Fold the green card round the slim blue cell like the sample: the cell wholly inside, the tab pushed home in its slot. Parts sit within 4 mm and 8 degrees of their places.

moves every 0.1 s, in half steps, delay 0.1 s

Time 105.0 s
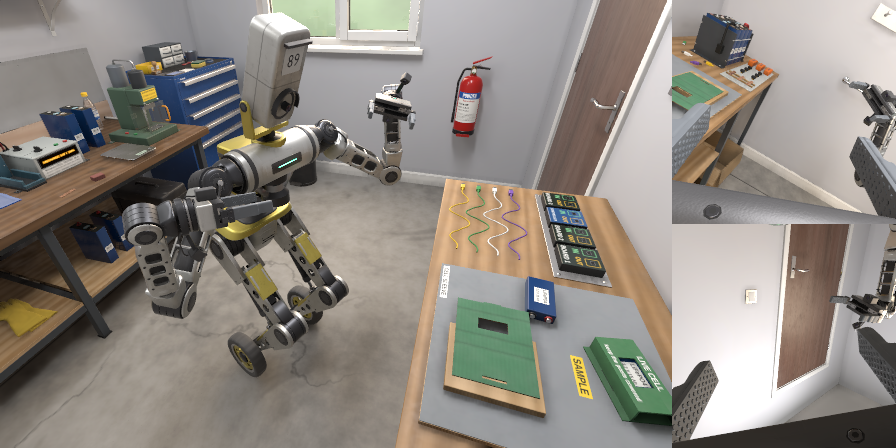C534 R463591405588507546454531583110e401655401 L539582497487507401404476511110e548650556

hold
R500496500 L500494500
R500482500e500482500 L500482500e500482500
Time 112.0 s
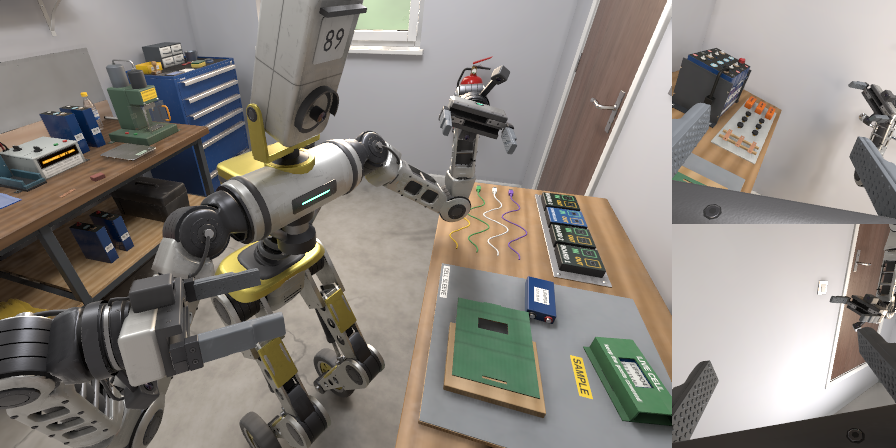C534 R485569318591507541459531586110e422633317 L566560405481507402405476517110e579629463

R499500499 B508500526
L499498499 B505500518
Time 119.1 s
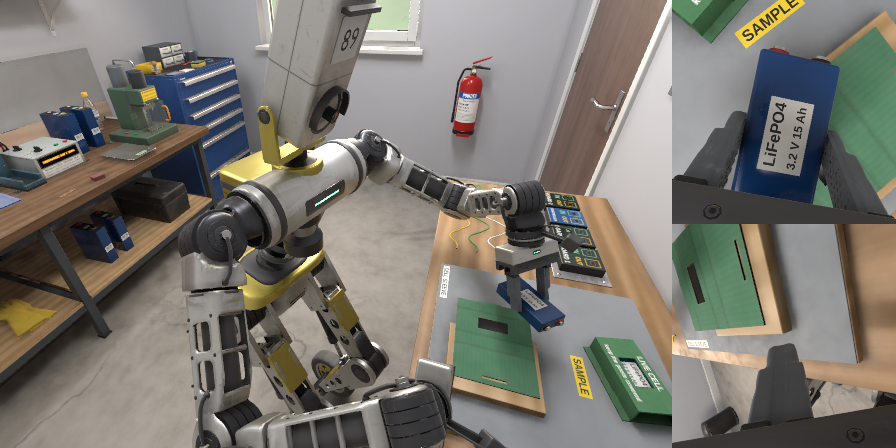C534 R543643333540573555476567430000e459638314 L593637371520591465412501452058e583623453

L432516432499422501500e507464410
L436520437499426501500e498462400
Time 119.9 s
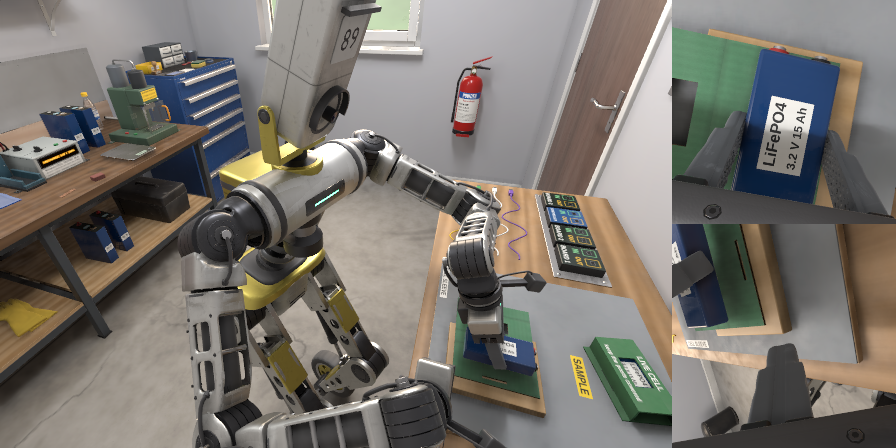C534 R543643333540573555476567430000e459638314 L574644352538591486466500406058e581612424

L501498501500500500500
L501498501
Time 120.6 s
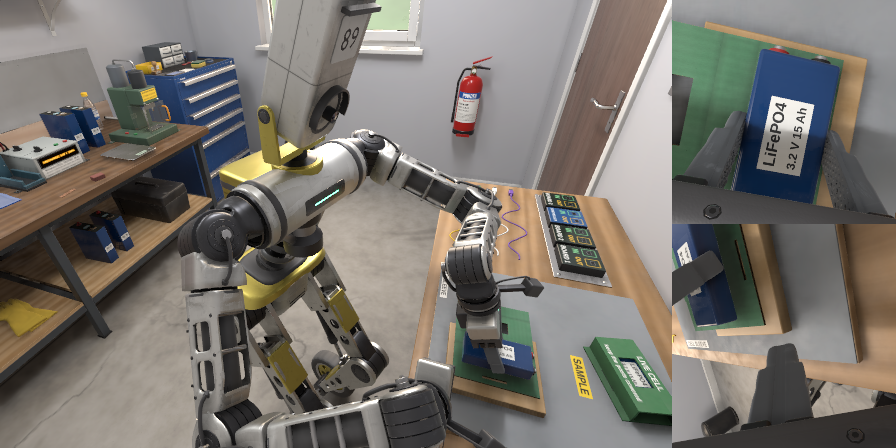C534 R543643333540573555476567430000e459638314 L575647353538591486466500406058e582611425

L499516501e504488501
L500504500500500500518
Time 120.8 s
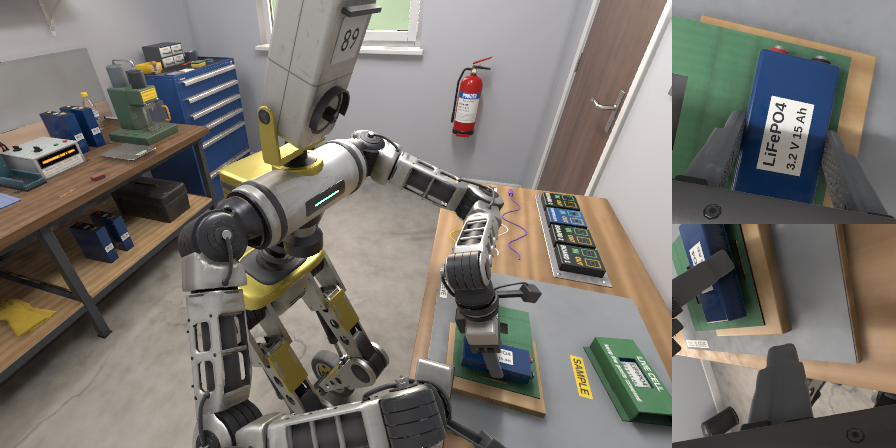C534 R543643333540573555476567430000e459638314 L575651353538591486467500406058e582609426

L500502500
hold
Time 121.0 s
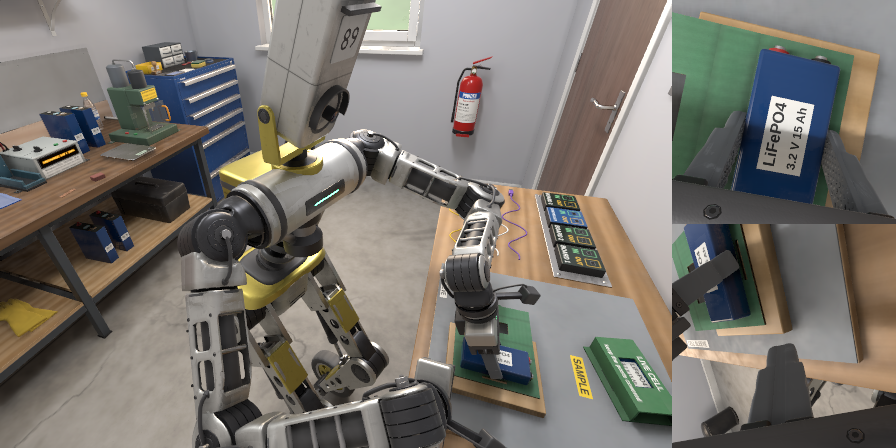C534 R543643333540573555476567430000e459638314 L575651353538591486467500406076e583608426

hold
L500498500
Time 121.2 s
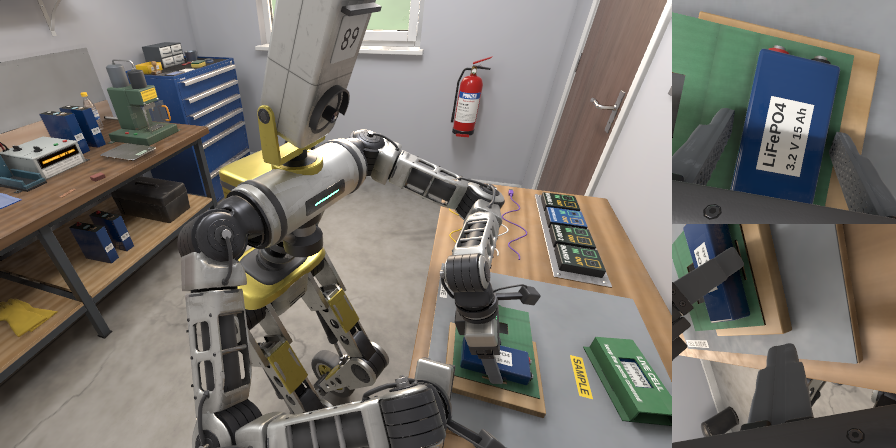C534 R543643333540573555476567430000e459638314 L575651353538591486467500406076e583608426

L500482500
L503464503499500499505
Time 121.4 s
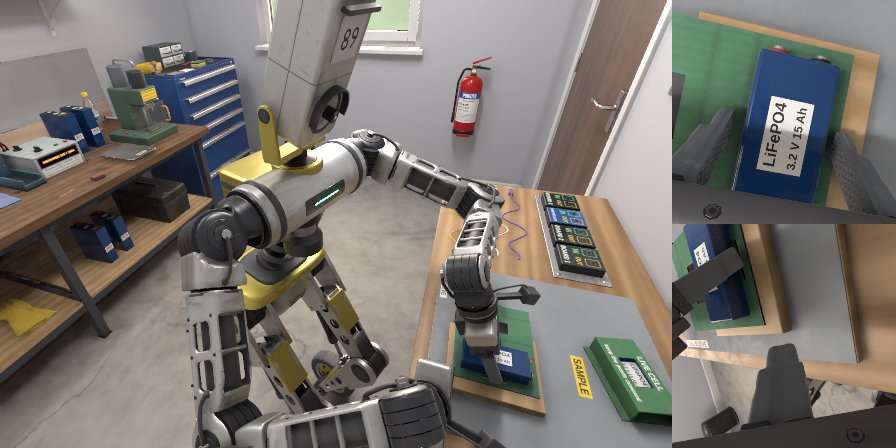C534 R543643333540573555476567430000e459638314 L575650353538591486467500406076e583608426

L512450513489498500500
R501500501 L531446529474498502511
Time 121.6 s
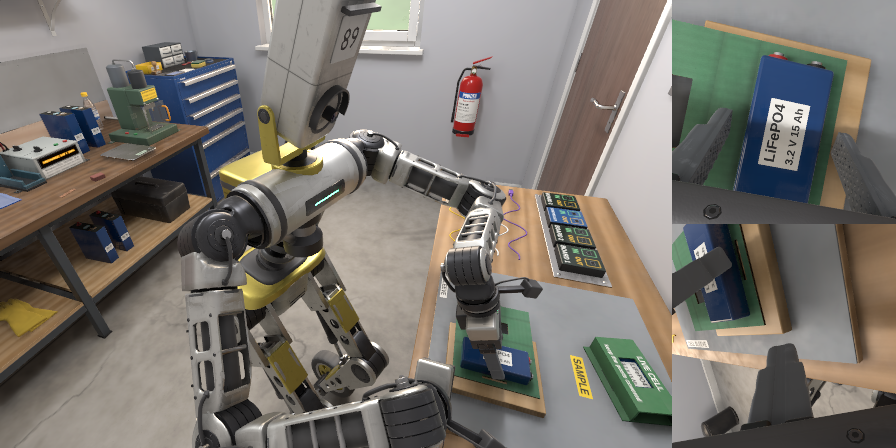C534 R543643333540573555476567430000e459638314 L576645354539591483467497406081e584606428

R515500510503500497500 L550458546457496505500
R534498520507500496500 L564474561448496506506
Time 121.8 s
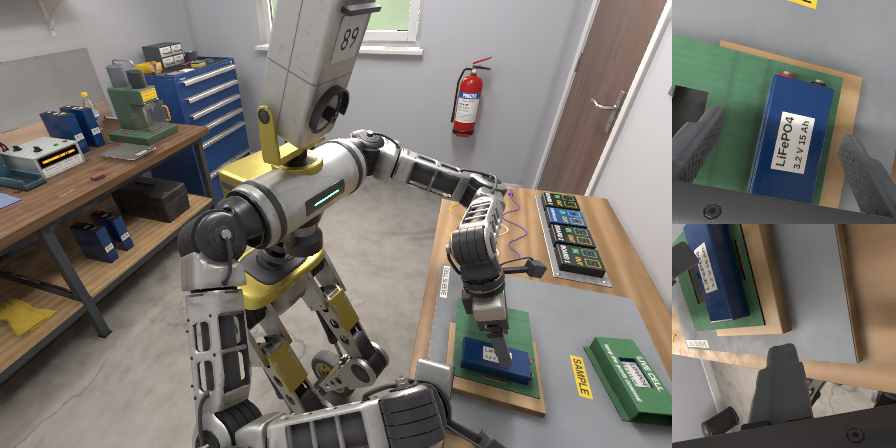C534 R544643334541572556476568430000e460638315 L581640358537588471468482407090e588606440

R552496531509502495500 L567484569442496506500
R563494539513504493500 L561488575441494505500
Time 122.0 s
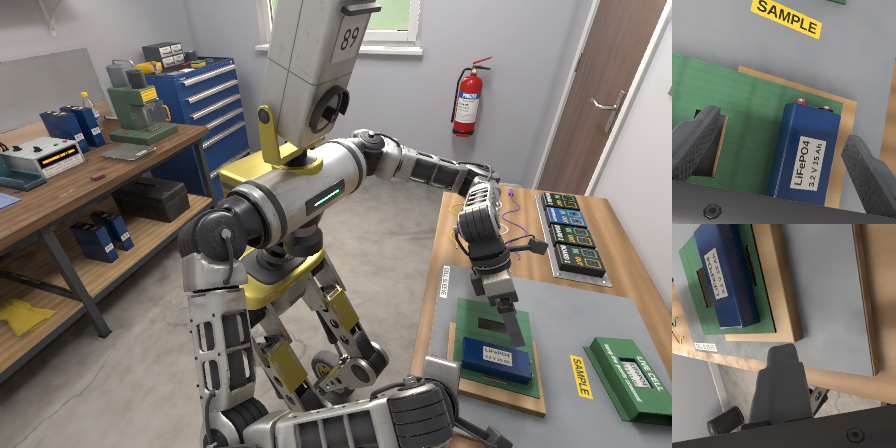C534 R550643337543569558477570433000e464639316 L588638366536581453470462412096e589608459

R569494542514504492500 L548498582443494507500
R570494541513504493500e552508531 L535508580449494508500
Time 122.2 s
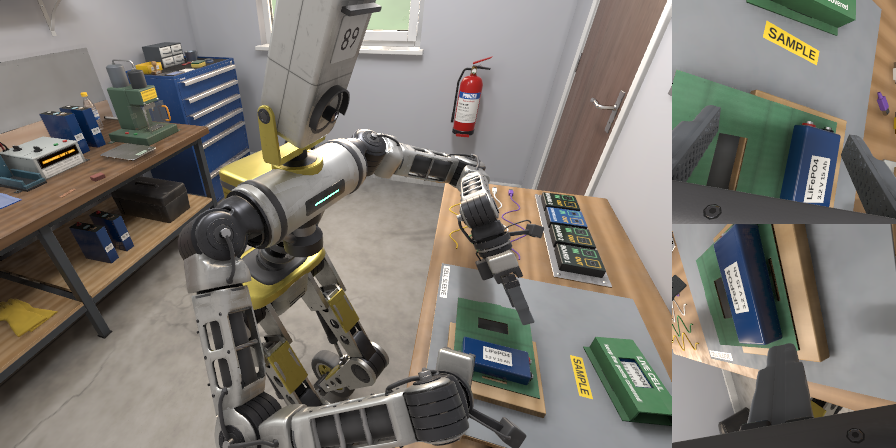C534 R555643340544566561478574436000e466639317 L592637372536573441473448419096e587609469

R569494542513504493500 L522524557463496505500
R563496539513504493500 L511536531477498502500
